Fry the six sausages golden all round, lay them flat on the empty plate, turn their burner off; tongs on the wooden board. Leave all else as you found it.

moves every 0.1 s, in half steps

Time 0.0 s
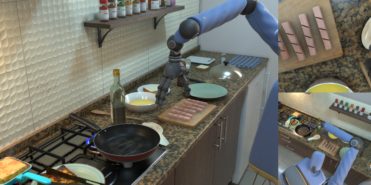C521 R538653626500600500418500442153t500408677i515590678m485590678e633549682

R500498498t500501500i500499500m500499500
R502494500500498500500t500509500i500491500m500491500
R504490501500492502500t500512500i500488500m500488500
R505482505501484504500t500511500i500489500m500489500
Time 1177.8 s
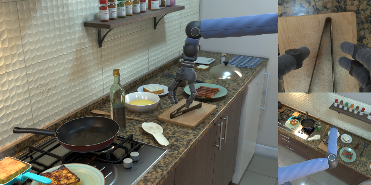C521 R548661633482597481426499568053t500462677i515537678m485537678e667563622

R499414445488510512500i500498500m500498500e543480512
R498424427484512516500t500503500i500497500m500497500e559496512
R497432419483514520500t500504500i500497500m500497500e565506511
R495430417481514520500t500509498i500493499m500493499e567512511
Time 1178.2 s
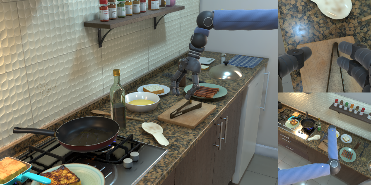C521 R547647619470592475432498574047t500465677i515534678m485534678e680560625

R495426419481514522500t500501500i500499500m500499500e565506511
R497434417481514520500t500498500i500501500
R495428421481514522500
R497440423481512520500
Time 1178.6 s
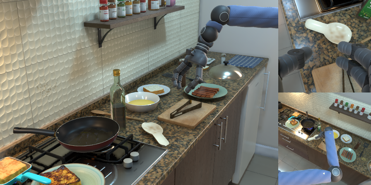C521 R546632602454583468441498581044t500466676i515532678m485532678e694561626

R498454443486508514500
R497468463490506511500m500501500
R497486479
hold
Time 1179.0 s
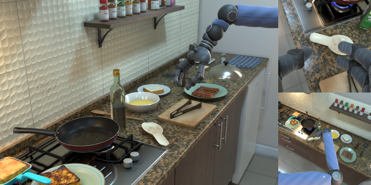C521 R545625594446577465445500584045t500466676i515533678m485533678e700562626

hold
R502496498
R503496496
R499496492502496500500t500503500i500498500m500498500
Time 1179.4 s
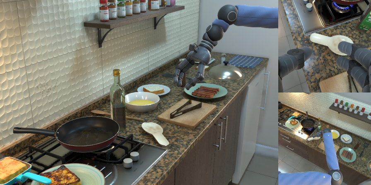C521 R545625594446577465445500583045t500466676i515533678m485533678e700563626

R494498485504490501500t500499500i500501500m500501500
R485498476510480501500t500503500i500498500m500497500
R478498467514472502500t500499500i500500501m500500501e452490497
R473498460516468502500e442486496
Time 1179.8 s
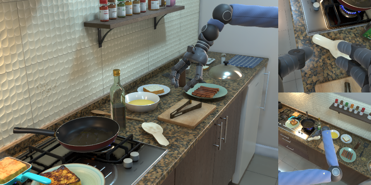C521 R542625589450578462434494575042t500467676i515532678m485532678e693561626

R474498458516468502500m500501500
R474498456516466502500
R475500460516466502500
R475498460518466502500
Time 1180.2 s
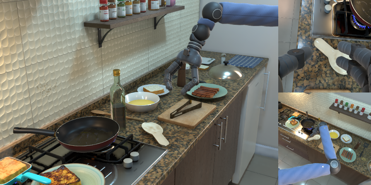C521 R536626580460582460416484552044t500466676i515532679m485533678e680559625

R476500458518466502500
R474498456518466502500
R474498456516466502500e434476483
R476498458516468500500e432478480
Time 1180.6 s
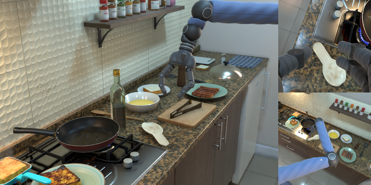C521 R530627571468587461406477526044t500466676i515532679m485533678e666555622

R473496460516468502500e432484479
R474498458518466502500e434480479
R476500458518466502500e435476475
R476498456518466502500
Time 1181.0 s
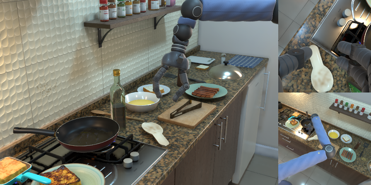C521 R524627563476591465403474499044t500466676i515532679m485533678e652550617

R476500456516466502500
R474498456516468502500e436458467
R474500456518468502500e436446463
R476496458518466502500
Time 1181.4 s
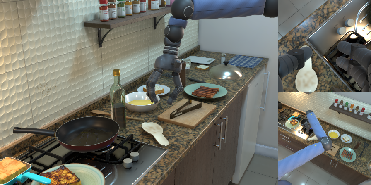C521 R519628555483594471408474471044t500466676i515532679m485533678e639541610

R478500457516466502500
R476500458516466502500e439472459
R474498458518466502500e442450454
R476498456518468502500e444450452
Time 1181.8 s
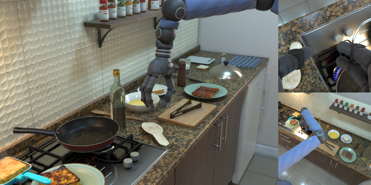C521 R514628547487597478417477448044t500466676i515532679m485533678e627533601

R476498456516468502500e448466454
R476500456516466502500
R476500458518466502500
R476500458518466504500
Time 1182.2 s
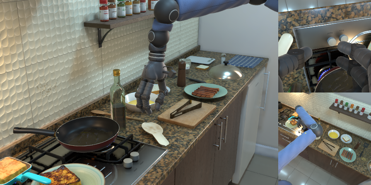C521 R507629538490599488436485425044t500466676i515532679m485533678e615526591

R476500456516466504500
R478498457516468502500
R478498457518468502500
R478500457518468502500e457480448
